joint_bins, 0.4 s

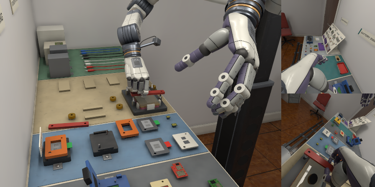R joints 32 32 -72 102 58 -50 -30, 374 -4 55, 0 0 -100, 5 100 0, 7, tips 18 31 107, 18 61 108, 6 45 63, -10 43 56, -22 42 51. L joints -20 64 8 138 15 -88 142, 447 428 306, 70 -12 -70, -3 -99 13, 96, tips 15 12 123, 21 -106 124, 4 -106 125, -13 -107 122, -28 -104 102. Torso joints 900. Base. Camera 674 750 480, -33 -83 -46, -93 36 3

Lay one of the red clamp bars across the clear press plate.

133 124 127 117 147 123 115 0 128 128 128 128 128 128 128 128 128 128 128 128 128 128 128 127 128 129 128 128 128 128 255 128 128 128 128 128 128 128 128 128 128 128 128 128 128 128 128 128 128 128
